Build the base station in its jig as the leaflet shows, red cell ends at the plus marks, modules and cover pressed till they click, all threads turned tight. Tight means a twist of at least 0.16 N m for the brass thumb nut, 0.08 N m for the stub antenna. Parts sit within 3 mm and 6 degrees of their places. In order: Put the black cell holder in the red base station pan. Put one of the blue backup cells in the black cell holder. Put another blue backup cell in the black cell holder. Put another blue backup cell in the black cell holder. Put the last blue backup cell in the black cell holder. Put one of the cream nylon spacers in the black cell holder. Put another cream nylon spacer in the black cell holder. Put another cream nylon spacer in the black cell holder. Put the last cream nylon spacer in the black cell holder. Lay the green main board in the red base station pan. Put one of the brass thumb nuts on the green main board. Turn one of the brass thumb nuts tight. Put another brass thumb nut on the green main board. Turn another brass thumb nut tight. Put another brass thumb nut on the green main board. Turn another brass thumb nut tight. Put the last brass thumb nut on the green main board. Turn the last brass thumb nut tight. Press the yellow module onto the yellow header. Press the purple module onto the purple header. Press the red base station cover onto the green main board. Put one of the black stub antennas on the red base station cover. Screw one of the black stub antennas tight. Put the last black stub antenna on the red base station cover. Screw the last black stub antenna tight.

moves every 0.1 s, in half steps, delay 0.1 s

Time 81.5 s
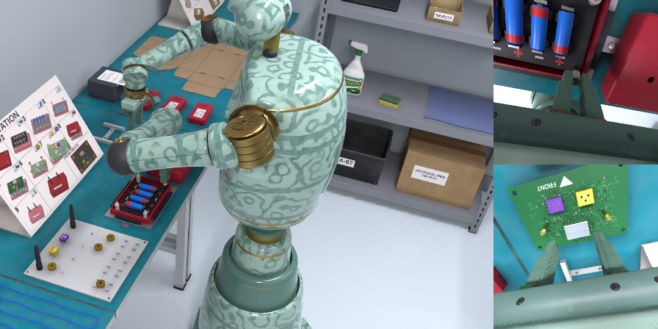C538 R432792667499600502471501404048e491712700 L465798603500600500530500595011e448723535

L500522500
L500512500500500500500
L501504498500500500510
L501502498500500500507
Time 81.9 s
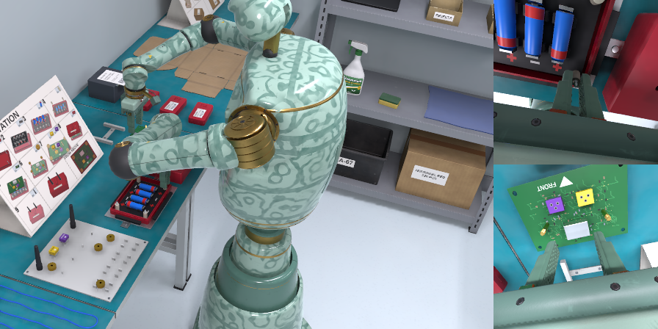C538 R432792667499600502471501404048e491712700 L465801603500600499530501595021e448725535

hold
hold
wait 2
R502512497 L500480500
R504524495501498498500 L500460497500496500500
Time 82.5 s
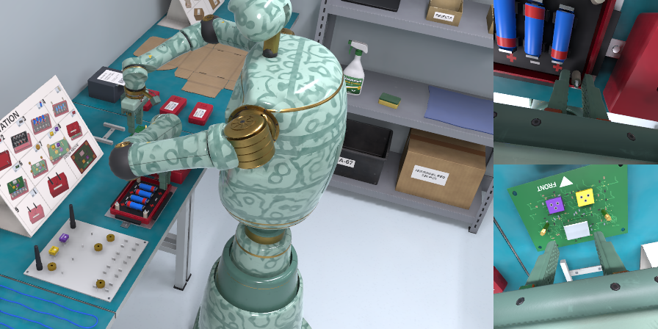C538 R432792667499600502471501404048e491712700 L465801603500600499530501595018e448724535

R504532495 L492438484500482500500
R504536495 L480424466500464500504
R501530498 L467440437500436500500
R503522500 L456466414500412500500
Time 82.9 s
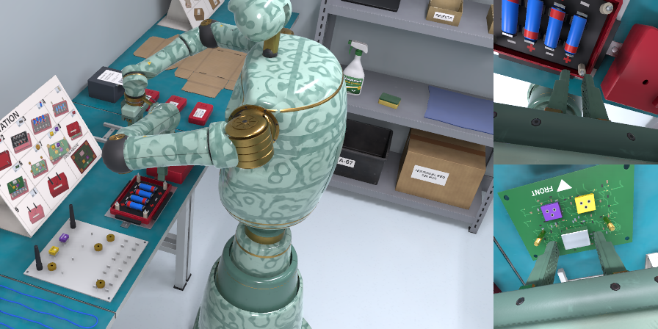C538 R433800666500600502472502404048e490716697 L461787598499600500510500599022e444714526

R501512498 L447490403498400499500
R501502498500500500477 L445508401498396499506
L447518403500396500500
L447518403500398500500
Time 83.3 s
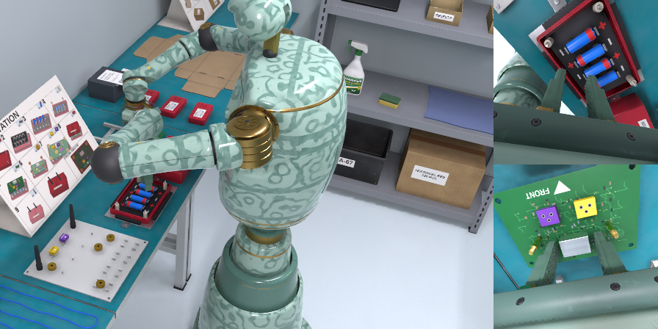C538 R433802666500600502472502404037e490717697 L451785579500600500447500585028e444710510

L450518405498402499500
L451520408498404499505
L453524414500412500500
L461528425500424500500
